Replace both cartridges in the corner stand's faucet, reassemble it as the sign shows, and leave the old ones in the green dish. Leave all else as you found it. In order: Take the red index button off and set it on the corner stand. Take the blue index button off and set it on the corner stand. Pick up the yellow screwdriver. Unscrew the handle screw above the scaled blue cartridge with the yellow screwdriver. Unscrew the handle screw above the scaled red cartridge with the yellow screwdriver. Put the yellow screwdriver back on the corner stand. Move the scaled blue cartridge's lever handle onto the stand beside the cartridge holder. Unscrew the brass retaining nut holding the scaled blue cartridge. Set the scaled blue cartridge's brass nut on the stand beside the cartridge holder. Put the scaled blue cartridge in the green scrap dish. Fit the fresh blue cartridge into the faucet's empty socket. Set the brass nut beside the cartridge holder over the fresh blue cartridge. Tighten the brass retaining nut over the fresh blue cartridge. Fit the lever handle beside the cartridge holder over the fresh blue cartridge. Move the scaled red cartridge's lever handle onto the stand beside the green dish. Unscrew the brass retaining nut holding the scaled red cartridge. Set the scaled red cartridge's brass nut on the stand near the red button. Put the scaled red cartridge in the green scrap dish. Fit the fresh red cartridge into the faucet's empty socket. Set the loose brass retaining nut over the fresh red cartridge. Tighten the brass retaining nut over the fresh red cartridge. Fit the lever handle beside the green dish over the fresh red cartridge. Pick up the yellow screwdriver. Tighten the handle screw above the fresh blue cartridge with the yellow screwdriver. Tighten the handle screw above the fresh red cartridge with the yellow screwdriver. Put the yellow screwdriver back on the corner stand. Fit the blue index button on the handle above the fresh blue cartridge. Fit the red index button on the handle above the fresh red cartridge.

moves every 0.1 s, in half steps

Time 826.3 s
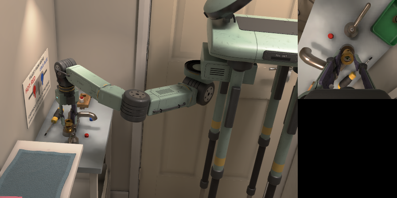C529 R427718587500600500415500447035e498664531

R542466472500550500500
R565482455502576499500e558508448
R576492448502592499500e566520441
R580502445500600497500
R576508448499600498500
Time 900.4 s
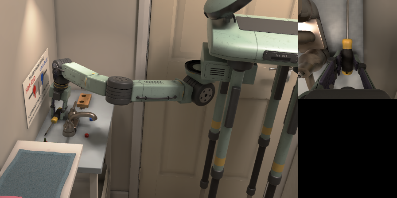C529 R409731617486599502402486514031e482662554

hold
hold
hold
R500452500
R500404500
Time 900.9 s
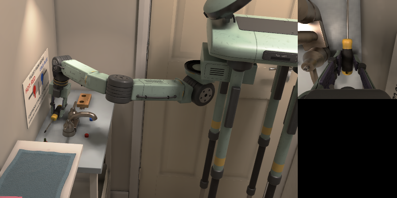C529 R408724617486599502402485514031e483660553

R504382502
R515394508500506500500
R550424528502528496500
R590460550506554492500
R610488561507568489500
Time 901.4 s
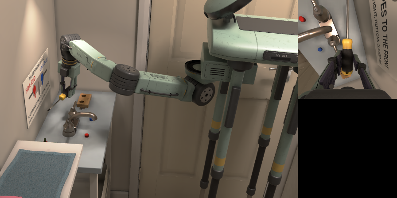C529 R422703625490599508409487540031e487649552

R617502563505570488500
R622506566504570486500
R620506566503570485500
R624506568501572486500
R624506568498572486500
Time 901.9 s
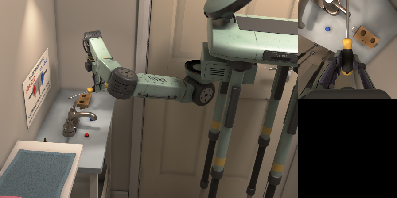C529 R455704642508599511452495588031e485653552

R621506565497572487500
R618512565497570487500
R590534550497554490500
R561558535496538493500
R528570518498520494500e485530523
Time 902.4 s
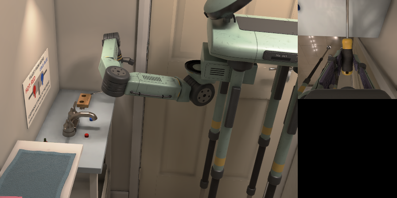C529 R479714656520598499501500600031e478659566

R502564506
R496548501
R497530500501500502500
hold
R499502498
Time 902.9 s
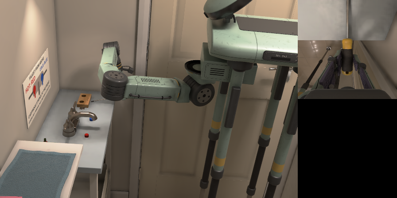C529 R479723656521598500502500600031e477664566

hold
R500500500
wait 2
R497500500
R494500500
R493498501
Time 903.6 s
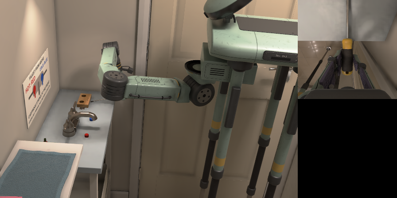C529 R478723656521598500502500600031e477664566

R493498501
R490498501
R500500500
hold
hold
